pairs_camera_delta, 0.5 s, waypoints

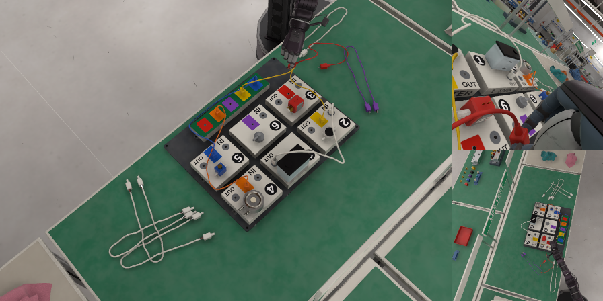R 222 -290 1609, -9 64 77, -30 71 -63, 5, tips 13 27 104, 13 50 105, 6 38 53, -8 36 47, -18 35 43. Base. Camera 1486, -5 -44 -90

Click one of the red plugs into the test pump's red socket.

position x=-18 y=+23 z=-7 rotation rx=-6.2 ry=+30.2 rz=+1.1 grip=-5 thumb thumb_x=+1 thumb_y=+12 thumb_z=-4 index index_x=+2 index_y=-12 index_z=-4 middle middle_x=+0 middle_y=+0 middle_z=+0 ring ring_x=+0 ring_y=+0 ring_z=+0 little little_x=+0 little_y=+0 little_z=+0
